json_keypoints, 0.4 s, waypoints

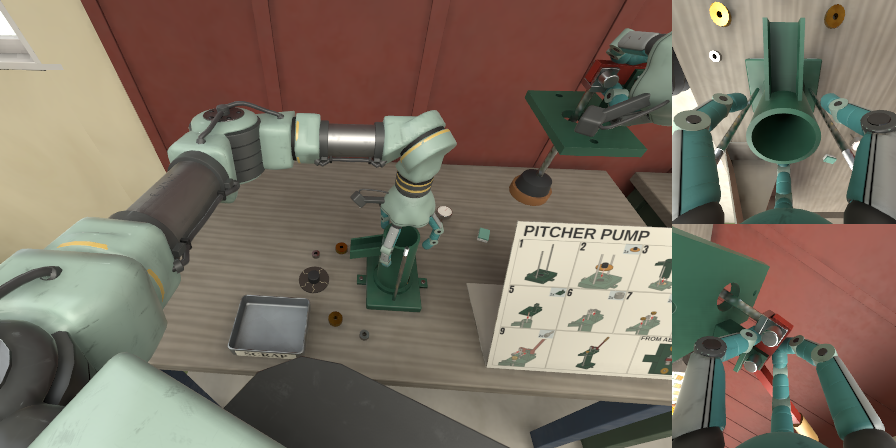R 608 -94 516, 92 32 -24, 22 8 97, 13, tips 0 -33 148, 3 -2 143, -7 -2 143. L 530 101 151, 0 0 -100, 61 79 0, 92, tips 0 54 146, 47 -27 146, -46 -27 146. Base. Head 26 48. Camera 102 34 672, 60 29 -75, 44 -90 0
{"right": {"points": [497.5, -132.9, 544.1, 603.9, -95.7, 499.9, 611.2, -93.0, 531.8], "thumb": [0.0, -33.2, 147.6], "index": [2.9, -1.6, 143.3], "middle": [-6.5, -2.1, 142.5]}, "left": {"points": [530.2, 101.0, 271.2, 564.4, 145.4, 151.2, 495.9, 57.1, 151.1], "thumb": [0.0, 54.0, 146.0], "index": [46.9, -26.9, 146.3], "middle": [-46.2, -27.0, 146.3]}, "base": [0.0, 0.0, 0.000], "head": [0.454, 0.837]}

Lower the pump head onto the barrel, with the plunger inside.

{"right": {"points": [495.9, -133.2, 548.6, 601.2, -96.8, 498.3, 611.2, -92.9, 543.1], "thumb": [0.0, 5.2, 128.5], "index": [-27.2, -15.4, 113.0], "middle": [23.5, -13.2, 116.5]}, "left": {"points": [529.3, 100.5, 275.8, 563.9, 145.3, 155.9, 494.7, 56.1, 155.7], "thumb": [0.0, 53.9, 146.1], "index": [47.2, -26.9, 146.3], "middle": [-46.5, -27.3, 146.3]}, "base": [0.1, 0.0, 0.000]}
